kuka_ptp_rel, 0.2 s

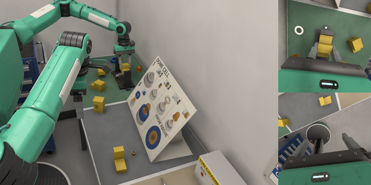R joints 118 53 -86 122 -61 103 -107, 421 -219 316, 0 0 -100, 0 -100 0, 110. L joints 107 56 -112 93 110 -71 -46, 632 329 120, 5 -25 -97, -98 -21 1, 40. Torso joints 633. Camera 483 -848 834, 16 78 -60, 99 -15 7

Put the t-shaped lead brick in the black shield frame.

R: PTP_REL {A1 0.12, A2 0.01, A3 0.07, A4 -0.11, A5 0.14, A6 0.12, A7 -0.05}
L: PTP_REL {A1 -1.46, A2 -0.12, A3 -1.33, A4 0.39, A5 -1.05, A6 2.89, A7 -0.08}
L: GRIP(0.0)
SET_torso({t1 -1.4})
